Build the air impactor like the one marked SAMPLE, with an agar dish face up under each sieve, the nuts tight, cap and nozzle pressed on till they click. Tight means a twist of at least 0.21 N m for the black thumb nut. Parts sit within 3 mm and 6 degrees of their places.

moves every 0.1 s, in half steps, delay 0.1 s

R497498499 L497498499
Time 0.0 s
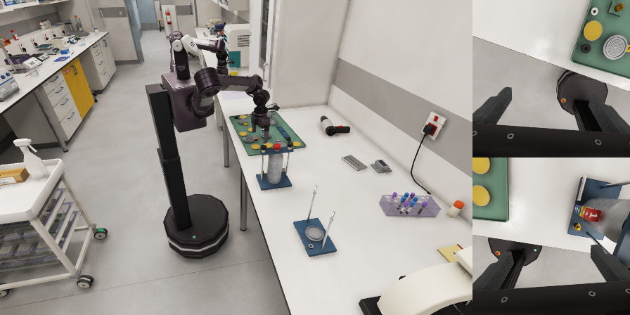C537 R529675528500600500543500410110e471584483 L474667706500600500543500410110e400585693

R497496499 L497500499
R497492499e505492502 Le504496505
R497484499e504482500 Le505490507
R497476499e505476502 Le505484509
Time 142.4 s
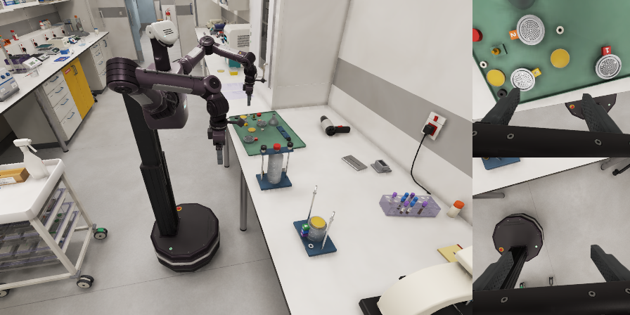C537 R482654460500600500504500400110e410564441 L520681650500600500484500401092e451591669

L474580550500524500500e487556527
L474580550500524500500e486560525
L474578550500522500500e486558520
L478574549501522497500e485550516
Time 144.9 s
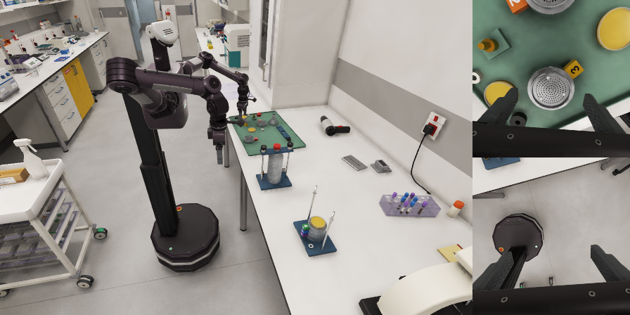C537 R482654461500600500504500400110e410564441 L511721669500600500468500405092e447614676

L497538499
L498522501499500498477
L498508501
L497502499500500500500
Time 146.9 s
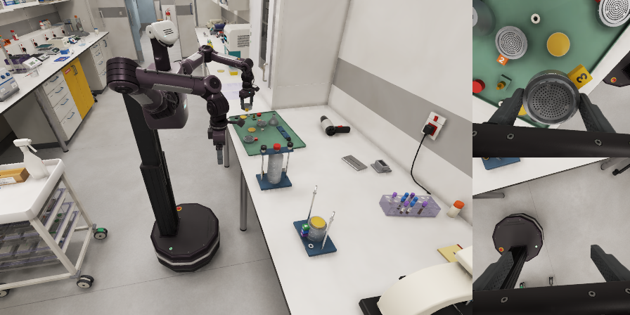C537 R482654461499600500504500400110e410564441 L519684652500600500419500441076e450599673

L520416445500552500500e530434461
L521418447500550500500e528432455
L519426454500538500500e524440457
L516440464500526500500e518456463
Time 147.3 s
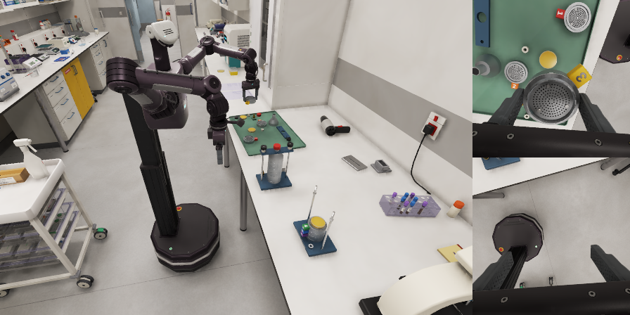C537 R482654460500600500504500400110e410564441 L524667640500600500404500473076e454585664

L510458475500514500500e513472473
L503474486e510482481
L500486494e506488487
L497496499
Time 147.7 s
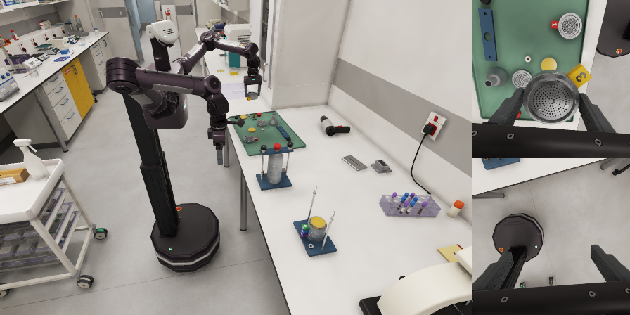C537 R482654460500600500504500400110e410564441 L526661636500600501402500479076e456581661

hold
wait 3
L497500503
hold
hold
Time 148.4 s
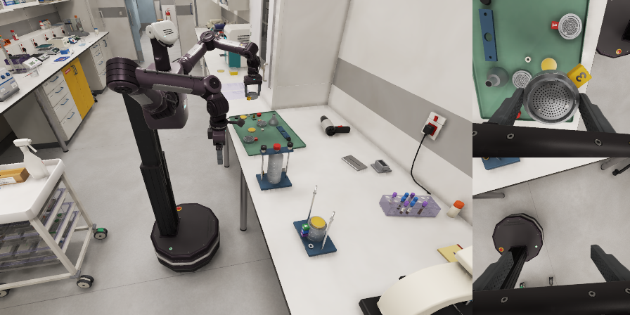C537 R482654460500600500504500400110e410564441 L526661637500600500402500479076e456581661

hold
L497498499 B501498498
B506493490
B512486479
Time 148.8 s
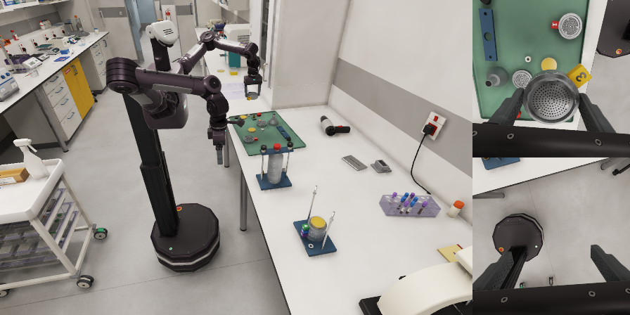C537 R481654460500600500503500400110e410564440 L526661636500600500402500479076e458581659

B517478467
B522470457
B528464447
B532459440
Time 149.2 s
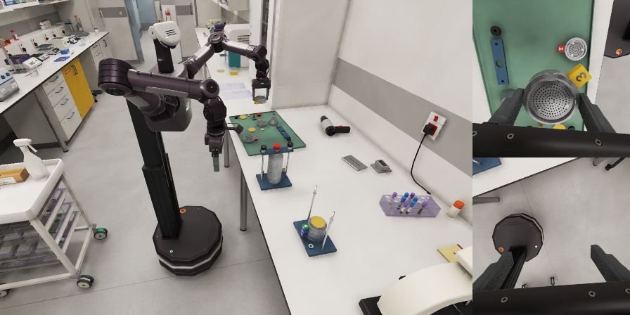C537 R479654441499600500492500400110e406564427 L544661611500600500400500490076e481581637

B534454433
B536450429
B537447425
B538446423
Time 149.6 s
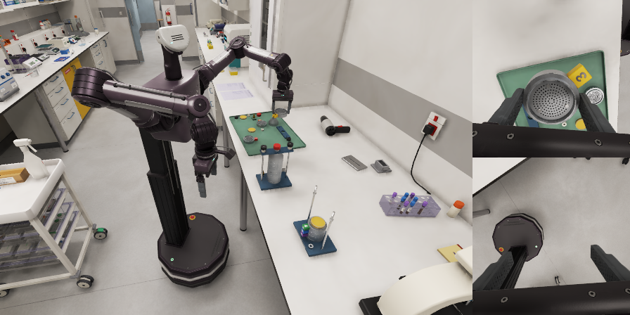C537 R470654405499600500471500404110e394564407 L568661558500600500401500511076e513581596

B539446423
B538447424
B536449427
B534454433
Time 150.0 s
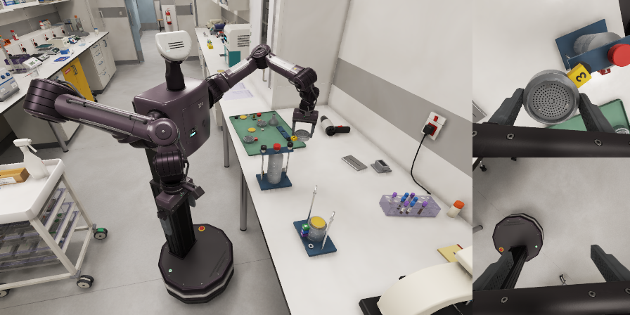C537 R450654368500600501450500414110e376564388 L581661493500600501406500534076e536581545

B531458439
B527464447
B523470456
B518477465
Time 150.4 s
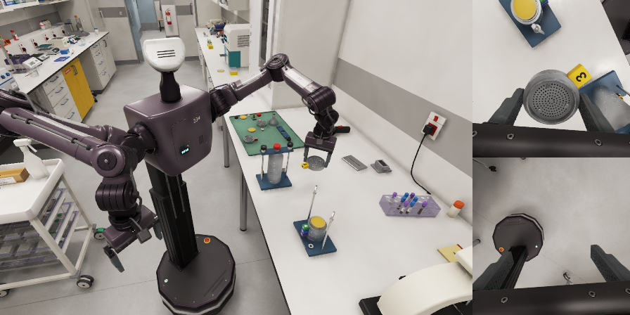C537 R429654343500600501435501424110e362564378 L580661443500600501414500551076e546581506

B513484476
B507492488
hold
hold
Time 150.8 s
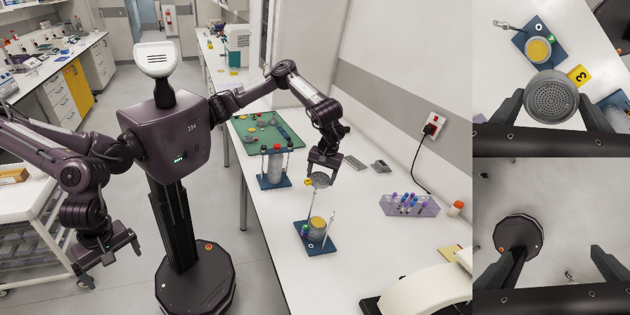C537 R421655336500600501431501428110e357564375 L578661426500600501417500556076e547581495

hold
hold
L498498494500502500500
hold
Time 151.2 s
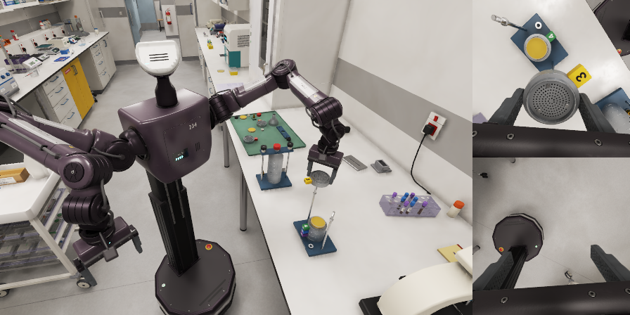C537 R421654338500600500431500428110e358564375 L579661429500600500417500555076e547581495

hold
hold
hold
hold
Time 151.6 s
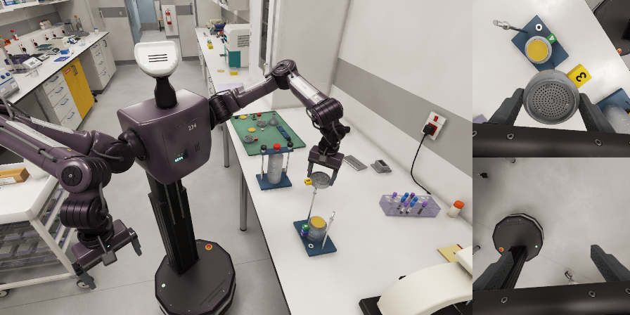C537 R421654337500600501431500428110e358564375 L579661427500600500417500556076e547581495

L499498492
L502500478
L503506458
L504514443
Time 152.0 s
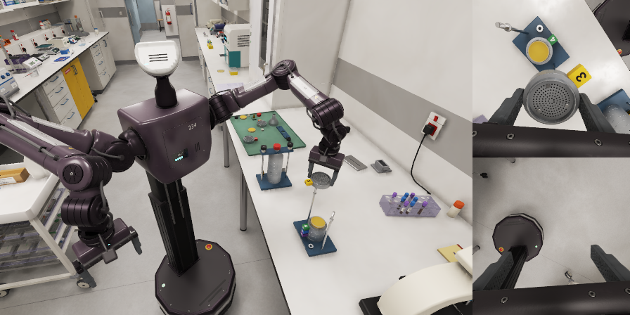C537 R421654337500600500431500428110e358564375 L579661424500600500417500556076e547581489

L505528445
L504544455
L503566475
L500582494
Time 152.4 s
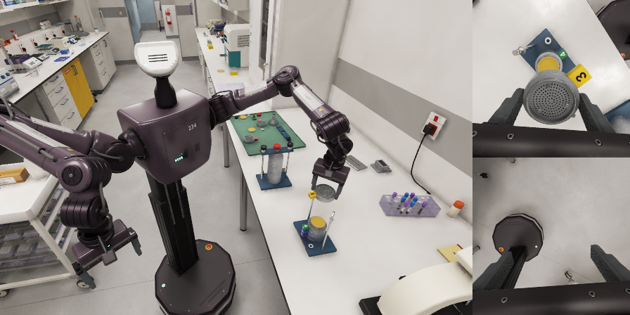C537 R421654336500600500431500428110e358564375 L580669412500600500417500556076e549585478

L499592503e514542486
L500592504e514548486
L500578504e514550491
L499560503
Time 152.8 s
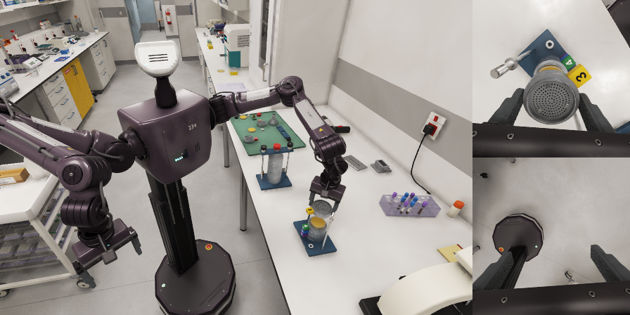C537 R421654337500600500431500428110e358564375 L581687412500600500417500556076e551593477

L498538501
L497522503
L497508503
hold
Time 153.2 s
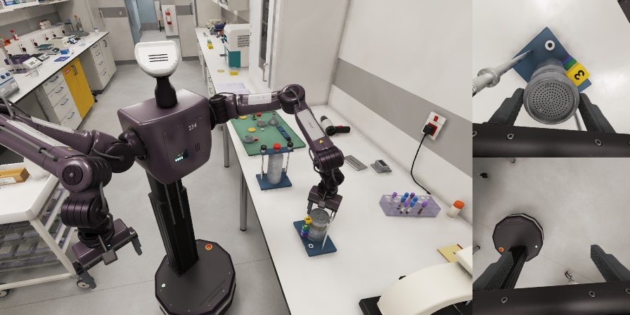C537 R421654337500600500431500428110e358564375 L580698412500600500417500556076e553599476

L499498503
hold
hold
L499496503498502501500
L499494503496502501500
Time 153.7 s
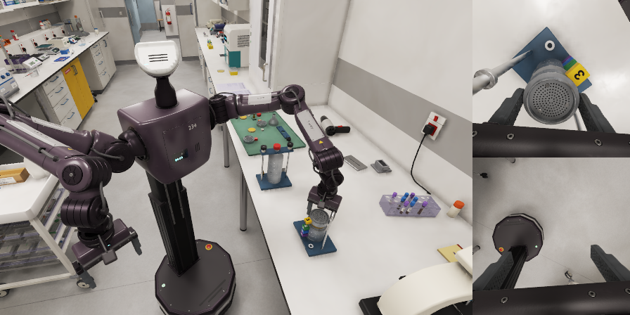C537 R421654337500600500431500428110e358564375 L581698412500600500417500556076e553599476

L499492503497504503500
L499494503495504504500e503510501
L499494503495504504500
L499494503494506502500e504512509
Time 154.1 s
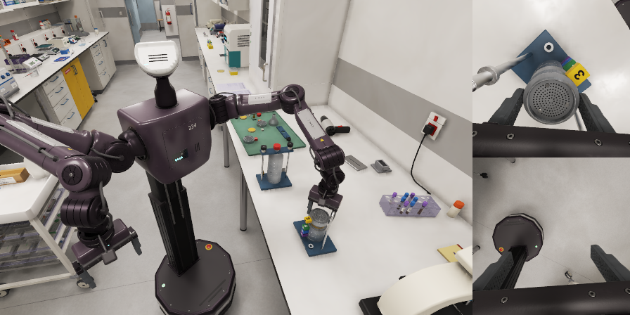C537 R421654337500600500431500428110e358564375 L581697412498600497419500559076e553599478

L498494501496506501500
L499496503497504503500
L499500503
L499506503
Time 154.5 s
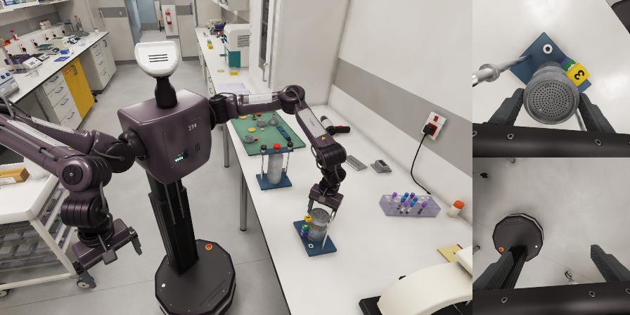C537 R421654337500600500431500428110e358564375 L581696412495600494421500561076e554601480

L498506501
hold
hold
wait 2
L498506505
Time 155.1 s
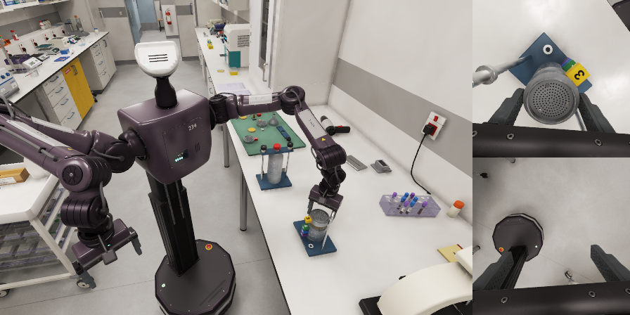C537 R421654337500600500431500428110e358564375 L581697412496600494421500562076e554601480

L498514505
L497520503
L499522503
L499520503
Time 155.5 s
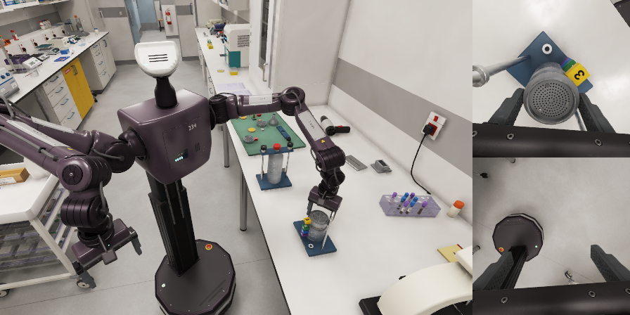C537 R421654337500600500431500428110e358564375 L580701412495600494421500562076e554604479

L499516503
L499508503
hold
hold
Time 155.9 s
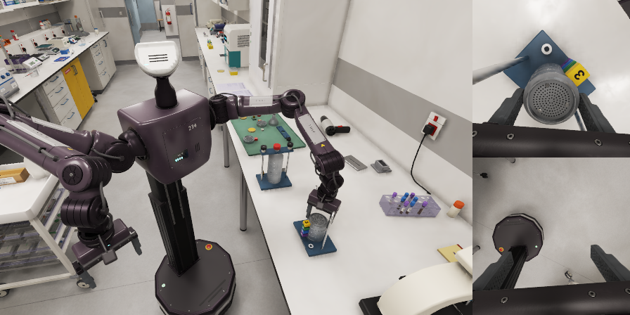C537 R421654337500600500431500428110e358564375 L580704412495600494421500562076e554605479

hold
L499502503500500500512
hold
hold
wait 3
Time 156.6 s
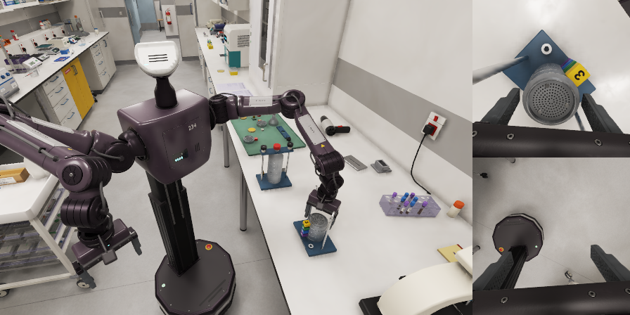C537 R421654337500600500431500428110e358564375 L581705412495600494421500562088e554605479

L499492503
L499480503
L498462501
L498442501
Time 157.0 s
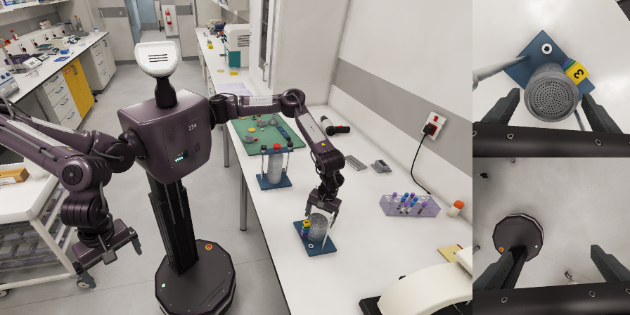C537 R421654337500600500431500428110e358564375 L581700412495600494421500562088e554603480

L497420503
L497402503
L497398503e488452502
L497398503e484446498
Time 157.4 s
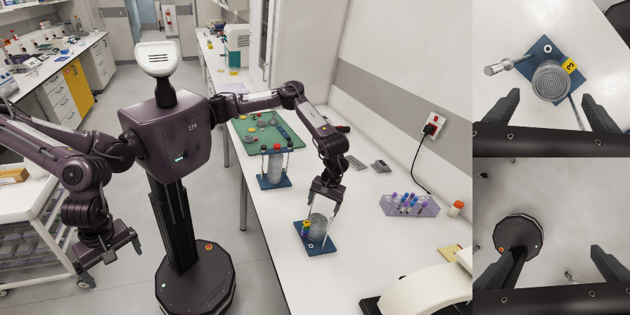C537 R421654337500600500431500428110e358564375 L581683412496600494421500562088e553597482

L495408510e482446503
L495426527e485458516
L494448545e490474536
L491468561500500500500e491478550
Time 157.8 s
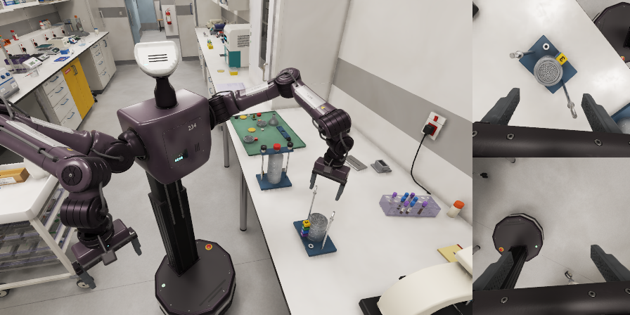C537 R421654336500600501431500428110e358564375 L580664417496600494421500562088e549585488

L491484561e491482549
L492492546
L495498526
hold
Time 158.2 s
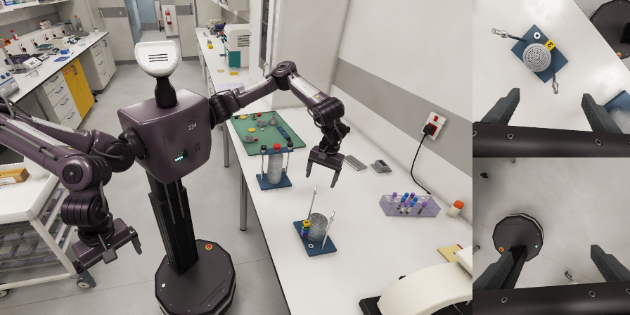C537 R421654337500600500431500428110e358564375 L578662427496600494421501562088e548583498

hold
hold
hold
hold
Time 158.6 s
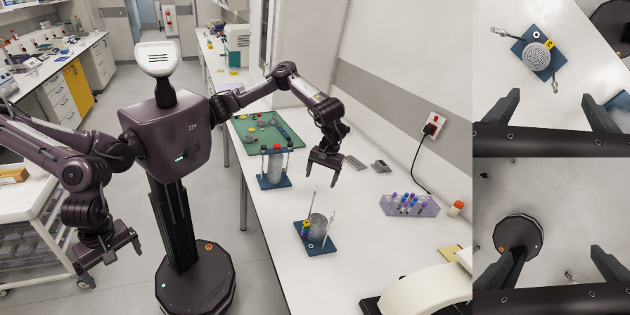C537 R421654337500600500431500428110e358564375 L578662427496600494421500562088e548583497

hold
L497498503
L499498503
hold
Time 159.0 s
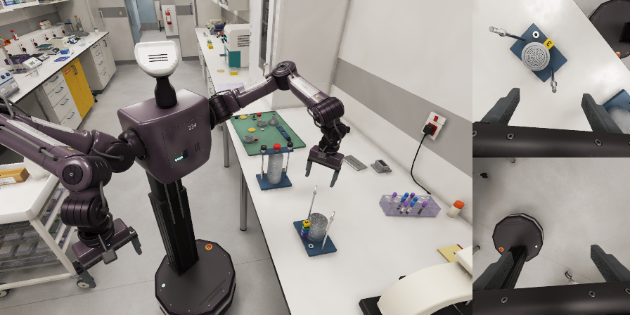C537 R421654337500600500431500428110e358564375 L578662427496600494421500562088e548583498

hold
L497498503
hold
B497504506
B490510517
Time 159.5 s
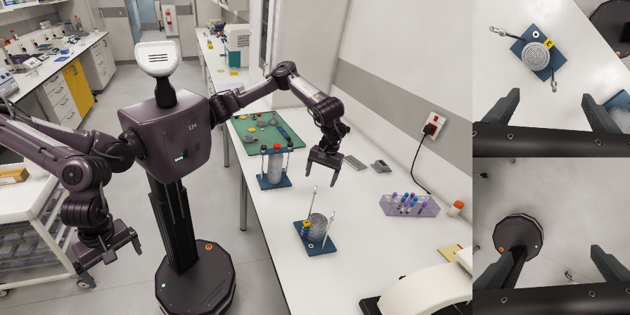C537 R421654337500600500431500428110e358564375 L578662428496600494421500561088e548583499

B483517530
B476524541
B470530551
B464534559
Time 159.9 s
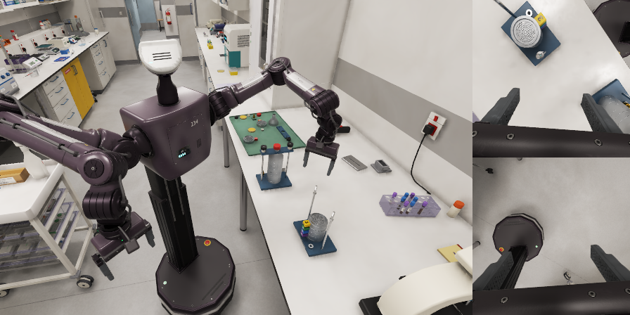C537 R434655348500600501438501421110e368564382 L580662454496600494415500553088e542583528

B460537566
B457540572
B456542574
B455542576
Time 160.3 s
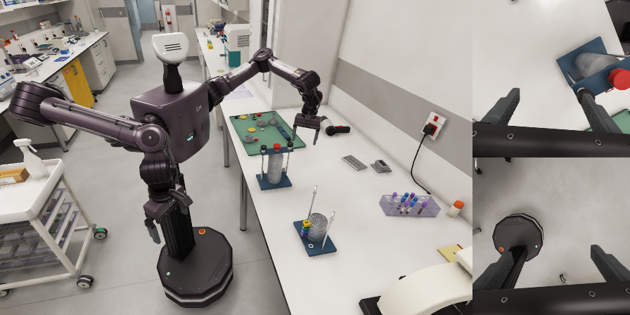C537 R455654377500600500456500410110e384564396 L576662511498600493406500534088e522583575

B455541575
B457540572
B460538566
B464534560
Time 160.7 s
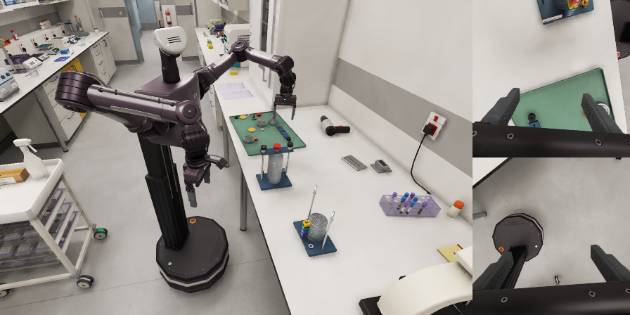C537 R469654408499600500475500403110e395564409 L561662564499600492401500515088e500583610

B470529551
B476524541
B483517530
B490510519
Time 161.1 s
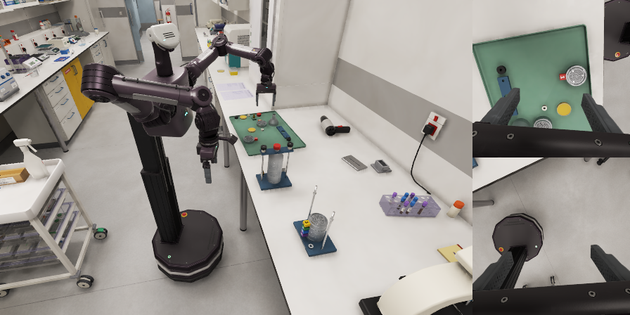C537 R475654434500600500491500400110e403564423 L541662603500600492400500499088e474583638

hold
hold
hold
hold
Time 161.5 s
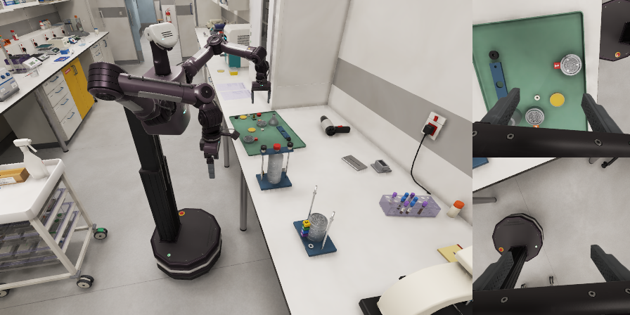C537 R477654438499600500494500400110e404564426 L537662609500600493400500496088e469583643

hold
hold
hold
hold
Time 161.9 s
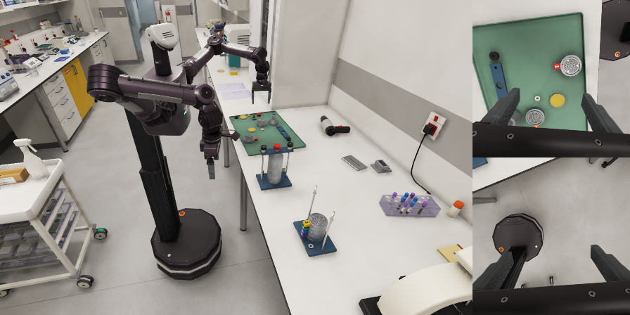C537 R477654438500600500494500400110e404564426 L537662609500600493400500496088e468583643

hold
hold
L495506504
L492516512
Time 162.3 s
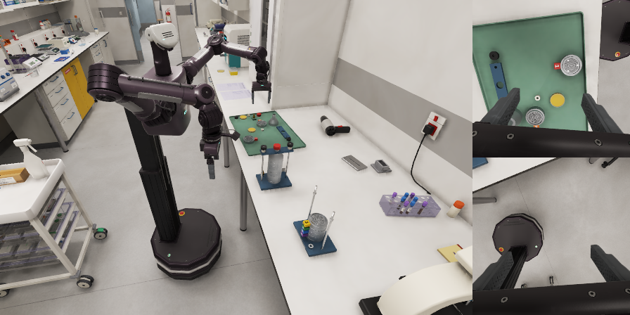C537 R477654438500600500494500400110e404564426 L537662609500600493400500496088e468583643

L490532523
L487548533502500499486
L483564541
L482574548504502500500
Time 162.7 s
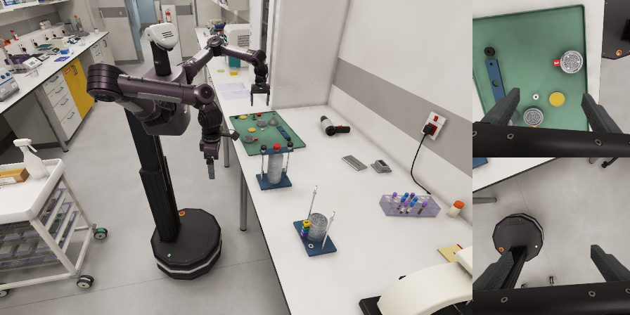C537 R476654438500600500494500400110e404564426 L535671615501600494400500496088e467588648

L481578550
L481580550504502499500
L481580550504502499500e493550522
L481580550504502500500e494554519
